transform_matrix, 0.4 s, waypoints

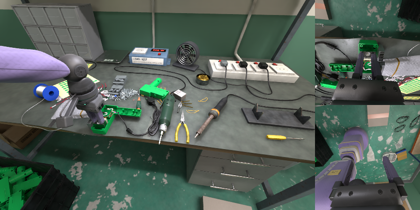R 262 -233 250, 0 0 -100, 0 -100 0, 68. L 420 249 54, 0 -2 -100, 9 100 -2, 17. Camera 162 12 376, 74 11 -67, 14 -99 0
right matrix: 1.000 0.003 -0.002 0.262 0.003 -1.000 0.001 -0.233 -0.002 -0.001 -1.000 0.250; gripper: 0.068
left matrix: -0.996 0.093 -0.001 0.420 0.093 0.995 -0.017 0.249 0.000 -0.017 -1.000 0.054; gripper: 0.017

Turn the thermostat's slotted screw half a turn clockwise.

right matrix: 1.000 0.002 -0.001 0.262 0.002 -1.000 0.001 -0.233 -0.001 -0.001 -1.000 0.250
left matrix: -0.995 0.096 0.000 0.420 0.096 0.995 -0.017 0.248 -0.002 -0.017 -1.000 0.048
